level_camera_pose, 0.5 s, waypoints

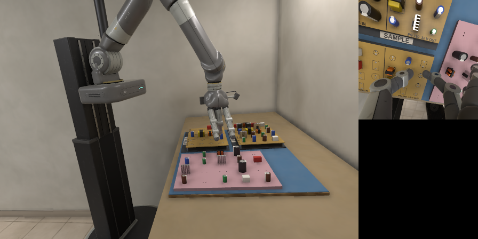R 135 292 848, 0 100 -2, 5 -2 -100, 21, tips 0 -24 175, 30 123 158, 0 21 177, -30 123 158. Base. Camera 381, -3 26 97, 100 10 0
R534573462500600498505498400021t500500500i500500500m500500500r500500500 B500500500

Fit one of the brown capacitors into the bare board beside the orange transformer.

R545574417503600494540493409023t500499500i500501499m500502501r500502498
